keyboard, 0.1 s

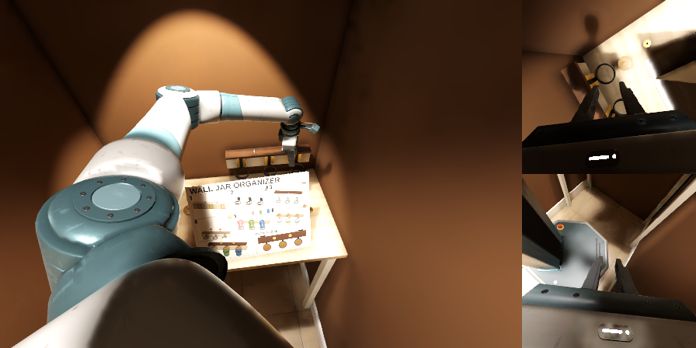R 218 949 -123, -24 81 54, 85 -10 52, 30. L 132 635 704, 15 97 20, -21 23 -95, 49. Base. Head 48 46. Camera 1650, 0 72 69, 100 0 0

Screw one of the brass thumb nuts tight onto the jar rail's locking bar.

L> d7 f13 s13 k2 e6 l1 x5
